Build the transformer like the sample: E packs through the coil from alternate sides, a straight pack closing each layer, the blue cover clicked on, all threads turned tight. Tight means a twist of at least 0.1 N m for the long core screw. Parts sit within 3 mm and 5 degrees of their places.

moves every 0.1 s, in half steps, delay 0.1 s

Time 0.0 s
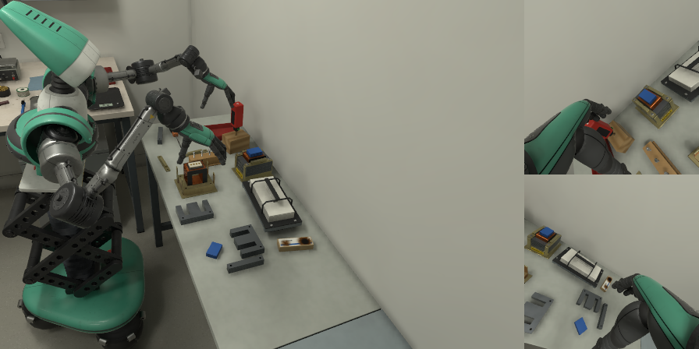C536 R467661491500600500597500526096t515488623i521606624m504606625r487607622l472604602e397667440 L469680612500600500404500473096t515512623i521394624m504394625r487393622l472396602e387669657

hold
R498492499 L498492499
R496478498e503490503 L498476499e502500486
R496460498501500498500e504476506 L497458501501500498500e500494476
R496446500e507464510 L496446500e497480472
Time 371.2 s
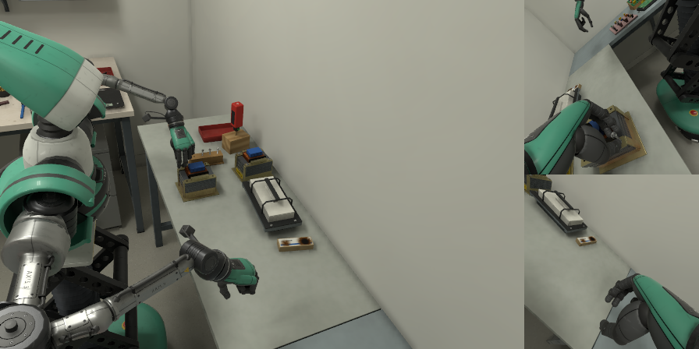C536 R499699407500600500584500554030t515525624i524569626m506570625r490540566l478539559e419643334 L438720565499600500449500586009t515465624i524441625m506441625r490460565l479461559e351643582

L500498513l500500501
L496500514501500498500m499501499
L494502508
L491502496
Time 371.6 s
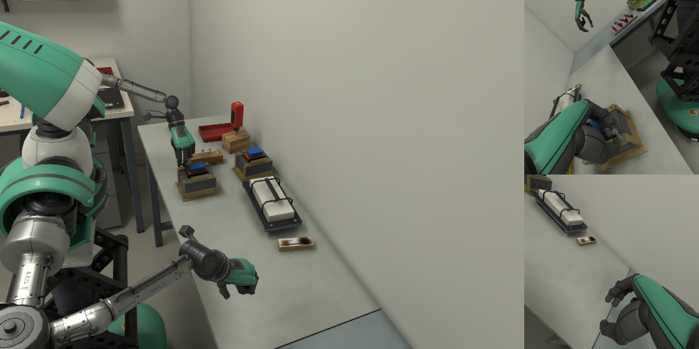C536 R499699407500600500584500554030t515525624i524569626m506570625r490540566l478539559e419643334 L437719567500600500449500586009t515465624i524441625m506441625r490460566l479461560e350643582

L494498489
L499498488
L506498492
L512500499
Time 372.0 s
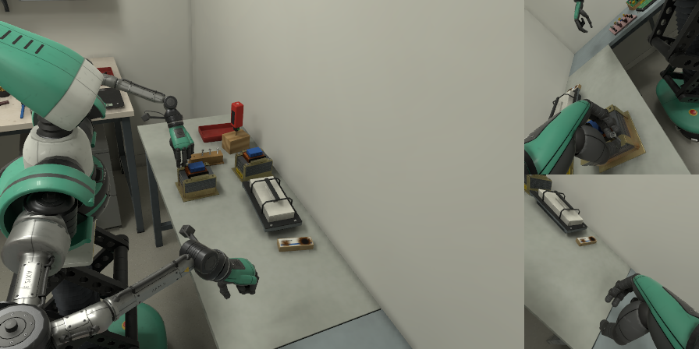C536 R499699407500600500584500554030t515525624i524569626m506570625r490540566l478539559e419643334 L437719565500600500449500586009t515465624i524441625m506442625r490460566l479461560e350642582

L506500505
L499500506
L496500505
hold
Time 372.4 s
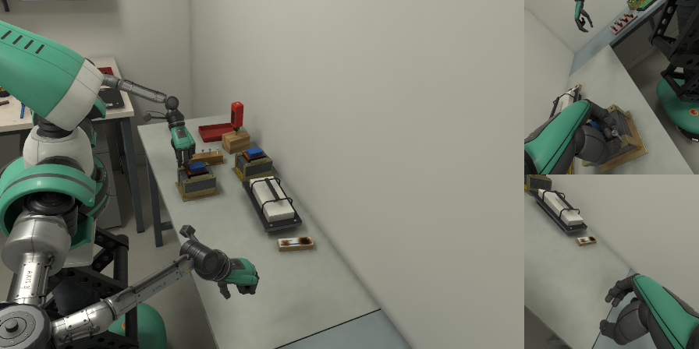C536 R499699407500600500584500554030t515525624i524569626m506570625r490540566l478539559e419643334 L438719566500600500449500586009t515465624i524441625m506442625r490460566l479461560e350643582

hold
hold
Lt500504500i500497500m500496500
L500498500t500505500i500495500m500494500
hold
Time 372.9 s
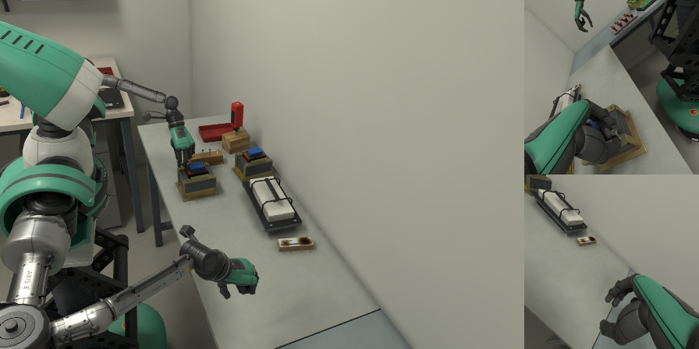C536 R499699407500600500584500554030t515525624i524569626m506570625r490540566l478539559e419643334 L437720566500600500449500586012t515467624i524440625m506440625r490460566l479461560e350643582

hold
hold
L500494500
L500488500
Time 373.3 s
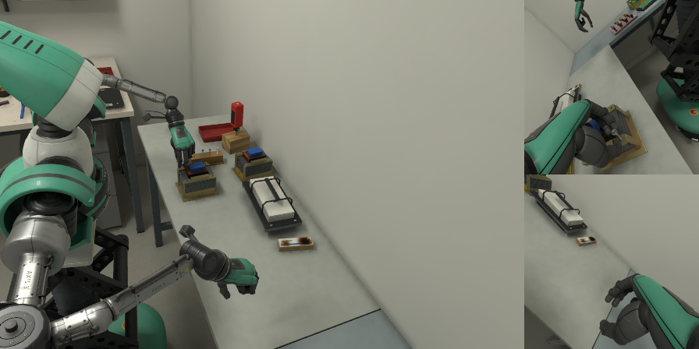C536 R499699407500600500584500554030t515525624i524569626m506570625r490540566l478539559e419643334 L437719566500600500449500586019t515470624i524436625m506436625r490460566l479461560e350643582

L500490500
hold
hold
L494500499
L487498499
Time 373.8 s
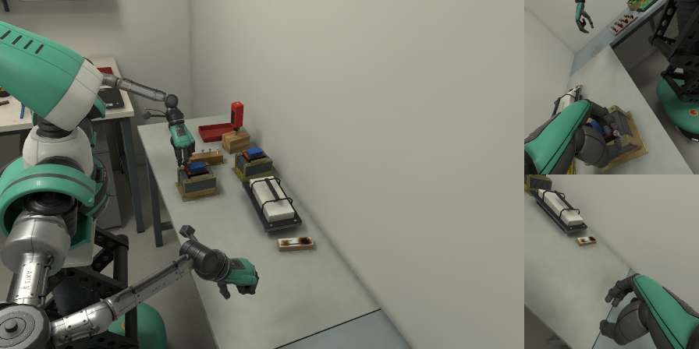C536 R499699407500600500584500554030t515525624i524569626m506570625r490540566l478539559e419643334 L437718566500600500449500586019t515470624i524436625m506436625r490460566l479461560e349642582

L486498498
L487500499
L492500498
hold
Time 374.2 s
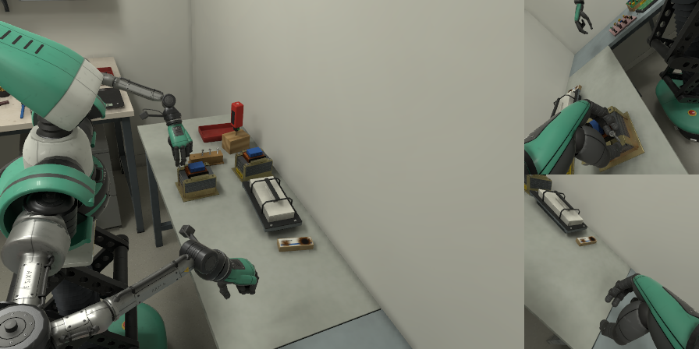C536 R499699407500600500584500554030t515525624i524569626m506570625r490540566l478539559e419643334 L435718566500600500449500586019t515470624i524436625m506436625r490460566l479461560e347641581

L500500500
hold
Lt500498500i500502500m500502500
Lt500495500i500504500m500504500
Li500504500
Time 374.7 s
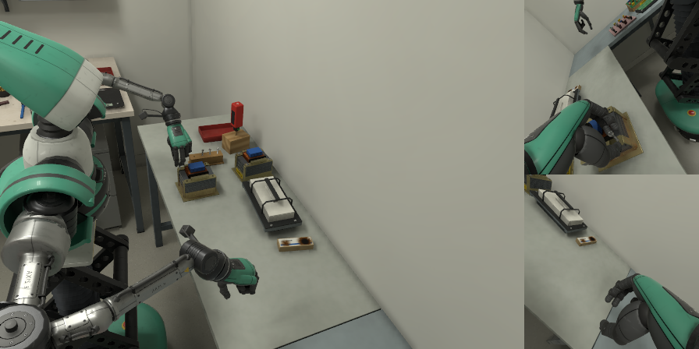C536 R499699407500600500584500554030t515525624i524569626m506570625r490540566l478539559e419643334 L434718566500600500449500586015t515468624i524438625m506438625r490460566l479461560e347641581

Lt500496500i500505500m500504500
Lt500497500i500505500m500504500
Lt500497500m500504500
Lt500499500i500501500m501500500r500500499
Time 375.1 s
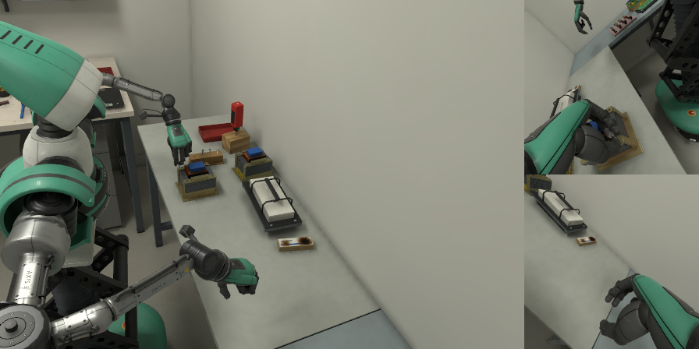C536 R499699407500600500584500554030t515525624i524569626m506570625r490540566l478539559e419643334 L434718566500600500449500586005t515463624i524444625m506443625r490460566l479461560e347641581

Lt500499500i500501500m501500500r500500498l500500499
Lr500500499l501500500
Lm500501500l500500499
Lt500499500m500502500r500500501l500500501
Lt500498500i500501500m499500500l500500499
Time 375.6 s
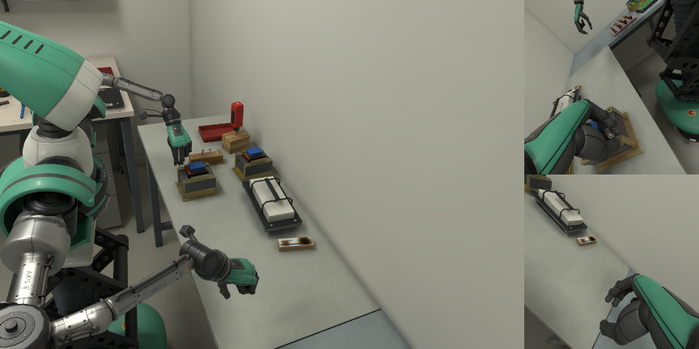C536 R499699407500600500584500554030t515525624i524569626m506570625r490540566l478539559e419643334 L434718566500600500449500586004t515463624i524445625m507443625r490460565l479461559e347641581

Lr500500499
Lm500501500
Lr500500498l500500499
hold
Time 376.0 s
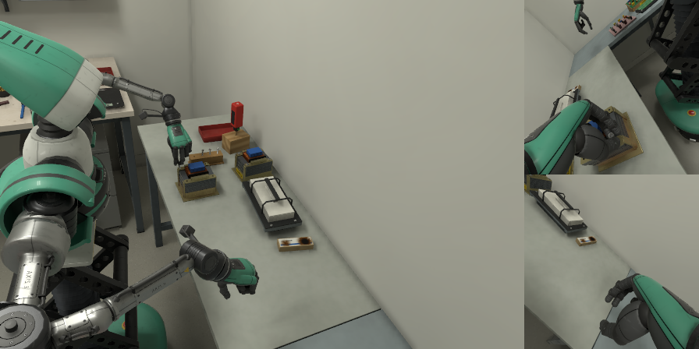C536 R499699407500600500584500554030t515525624i524569626m506570625r490540566l478539559e419643334 L434718566500600500449500586002t515461624i524446625m506443625r490460564l479461558e347641581

Lt500499500i500501500
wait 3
Lr500500501
hold
hold
L504500500l501500501
L509500500
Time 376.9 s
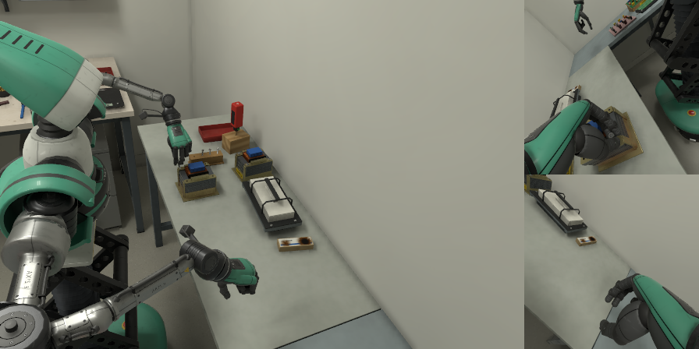C536 R499699407500600500584500554030t515525624i524569626m506570625r490540566l478539559e419643334 L435718566500600500449500586001t515461624i524446625m507444625r490460565l479461558e348641581

L509500500i500501500
L509498500i500499500
L512498499
L510500498m500501500
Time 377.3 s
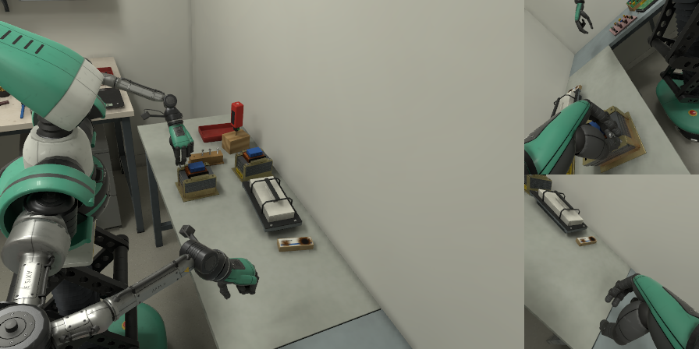C536 R499699407500600500584500554030t515525624i524569626m506570625r490540566l478539559e419643334 L437718566500600500449500586001t515461624i524446625m507444625r490460565l479461559e349642582

L504500500
Lt500501500i500499500r500500501l500500501
hold
hold
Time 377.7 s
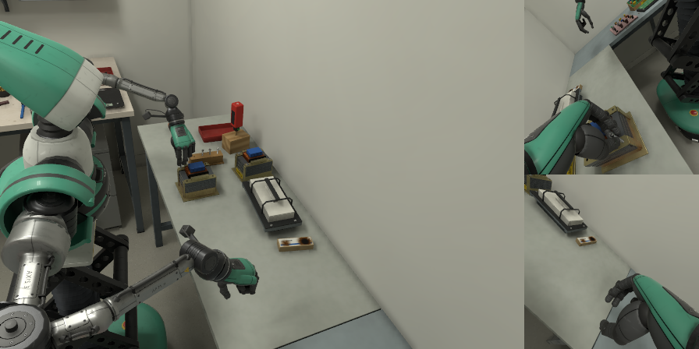C536 R499699407500600500584500554030t515525624i524569626m506570625r490540566l478539559e419643334 L438718566500600500449500586001t515461624i524445625m507445625r490460566l479461559e350642582

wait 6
L500502500
hold
L500504500
L500504500
